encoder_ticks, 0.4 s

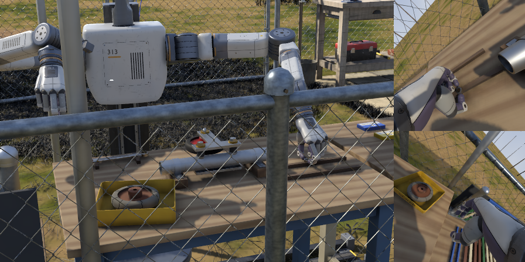R joints 99 47 -80 101 -111 82 -126, 609 -205 223, 0 0 -100, 100 0 0, 45, tips 15 17 124, 24 76 126, 6 77 125, -10 40 66, -21 39 59. L joints 105 78 -123 92 70 -39 37, 560 513 8, 0 0 -100, -98 -18 0, 12, tips 18 -28 107, 17 -67 108, 6 -44 74, -10 -40 66, -22 -39 60. Torso joints 595. Base. Camera 2090 -86 651, -94 16 -31, 17 98 -2
3170,2588,1133,3197,785,2985,609,45,15,17,124,24,76,126,6,77,125,-10,40,66,-21,39,59,3237,2940,648,3098,2843,1608,2466,12,18,-28,107,17,-67,108,6,-44,74,-10,-40,66,-22,-39,60,595,0,0,2048

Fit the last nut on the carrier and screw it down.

3170,2588,1133,3197,785,2985,609,45,15,17,124,24,76,126,6,77,125,-10,40,65,-21,39,58,3232,2939,647,3098,2837,1613,2471,8,18,-33,106,18,-62,108,6,-44,74,-10,-40,66,-21,-39,60,595,0,0,2048
